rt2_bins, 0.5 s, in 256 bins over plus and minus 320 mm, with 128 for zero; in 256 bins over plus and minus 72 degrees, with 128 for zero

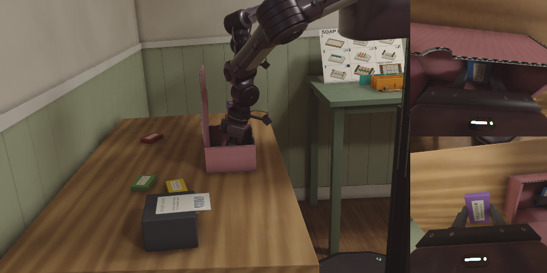R 449 -211 126, 14 0 -99, 0 100 0, 49. L 494 40 19, 31 0 -95, 0 100 0, 49. Base. Camera 471 1202 483, 7 -95 -32, -100 -5 -7

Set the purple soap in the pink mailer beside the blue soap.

0 130 137 128 128 128 128 167 128 128 137 128 128 128 107 128 128 128
